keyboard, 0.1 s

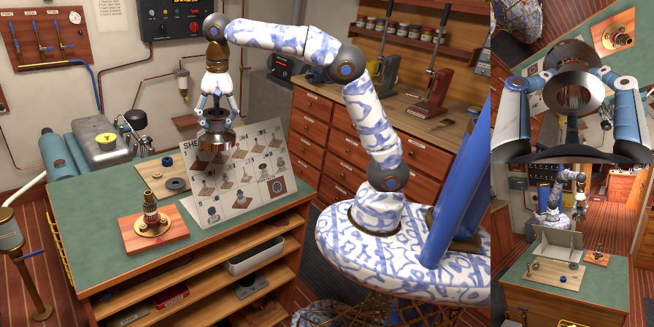R -68 411 887, -2 100 0, -91 -2 42, 52, tips 0 -33 146, 30 17 146, -29 17 146. Base. Camera 793, 2 53 85, 100 -3 0

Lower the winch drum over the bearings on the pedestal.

> x15 B 18 21 -0.2
